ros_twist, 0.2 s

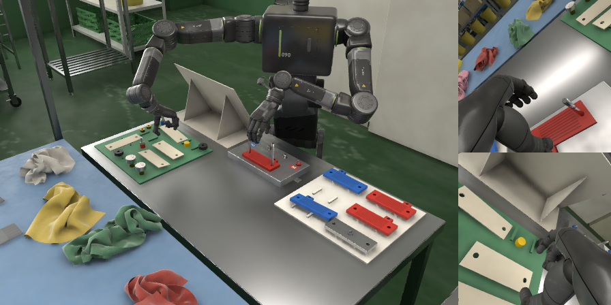R 324 -487 117, 4 3 -100, -77 64 -1, 41, tips 15 8 117, 15 85 117, 6 43 74, -10 40 66, -22 39 60. L 330 -105 149, 2 0 -100, -80 60 -2, 68, tips 16 -5 125, 21 -88 126, 4 -88 125, -13 -88 122, -28 -90 109. Base. Camera 1779 129 968, -83 -20 -52, -23 97 -2

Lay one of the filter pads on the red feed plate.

right_twist: {linear: {x: -0.046, y: -0.033, z: -0.125}, angular: {x: -0.07, y: 0.08, z: 0.18}}
right_gripper: {position: 0.041}
right_thumb: {thumb_x: 0.000, thumb_y: 0.000, thumb_z: 0.000}
right_index: {index_x: 0.000, index_y: 0.000, index_z: 0.000}
right_middle: {middle_x: 0.000, middle_y: 0.000, middle_z: 0.000}
right_ring: {ring_x: 0.000, ring_y: 0.000, ring_z: 0.000}
right_little: {little_x: 0.000, little_y: 0.000, little_z: 0.000}
left_twist: {linear: {x: 0.017, y: 0.082, z: 0.152}, angular: {x: 0.02, y: 0.04, z: 0.05}}
left_gripper: {position: 0.071}
left_thumb: {thumb_x: -0.004, thumb_y: 0.007, thumb_z: 0.000}
left_index: {index_x: 0.000, index_y: -0.009, index_z: 0.000}
left_middle: {middle_x: 0.000, middle_y: -0.009, middle_z: 0.003}
left_ring: {ring_x: 0.000, ring_y: -0.005, ring_z: 0.000}
left_little: {little_x: 0.000, little_y: -0.005, little_z: -0.003}
cmd_vel: {linear: {x: 0.000, y: 0.000}, angular: {z: 0.00}}
